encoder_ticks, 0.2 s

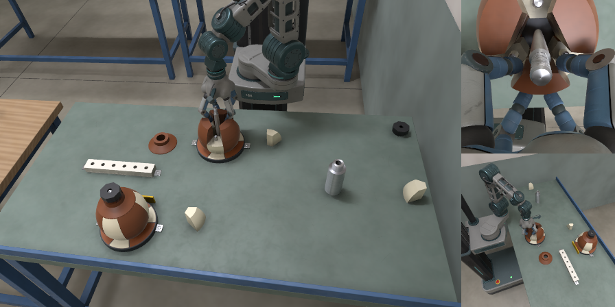R joints -43 95 -6 135 0 50 85, 342 -89 956, 1 -1 -100, -73 -69 0, 47, tips 0 -41 156, 45 0 157, 0 25 155, -25 0 157. Torso joints 593. Base. Camera 1253 166 1785, -65 -17 -74, -16 98 -9
1559,3128,1980,3582,2043,2619,3015,47,0,-41,156,45,0,157,0,25,155,-25,0,157,593,0,0,2048

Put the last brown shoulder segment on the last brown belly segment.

1559,3129,1979,3582,2043,2620,3015,71,0,-50,157,54,0,157,0,44,156,-44,0,157,593,0,0,2048
